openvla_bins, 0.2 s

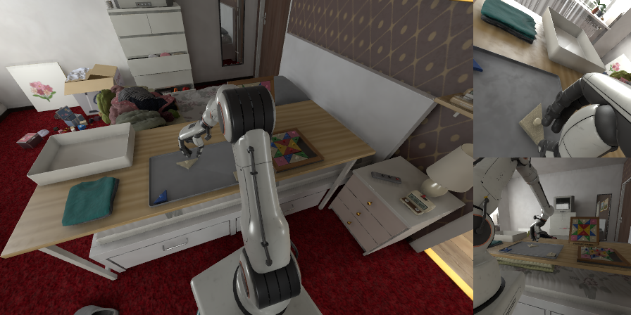R -221 -21 923, -3 69 72, -99 -14 8, 22, tips 22 45 177, 34 88 178, 9 88 178, -14 57 94, -30 55 85. Base. Camera 728, 0 -69 -72

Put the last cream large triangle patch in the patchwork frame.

107 137 128 128 119 121 41 128 128 128 128 128 128 128 128 128 128 128 128 128 128 128 128 128 128
